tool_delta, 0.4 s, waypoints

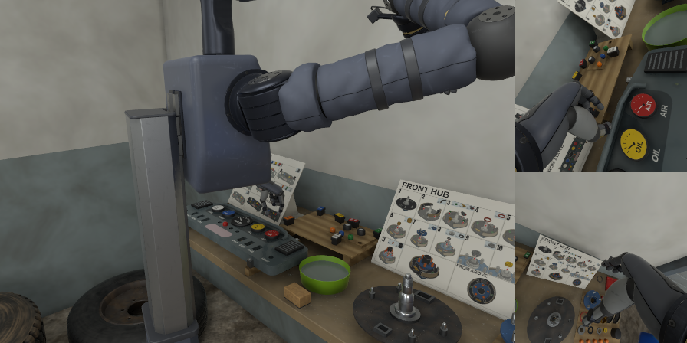R 386 53 862, 0 100 0, 91 0 41, 96, tips 15 -12 123, 21 106 124, 4 106 125, -13 107 122, -28 104 102. L 44 517 1286, 0 100 1, -100 0 8, 15, tips 15 -26 124, 15 -68 125, 7 -44 74, -10 -40 66, -22 -39 59. Base. Camera 1492, -1 27 96, 100 3 0

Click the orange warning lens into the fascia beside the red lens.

R500500501 L518357501500500502499t500499500i500500500m500500500r500500500l501500499 B500500500
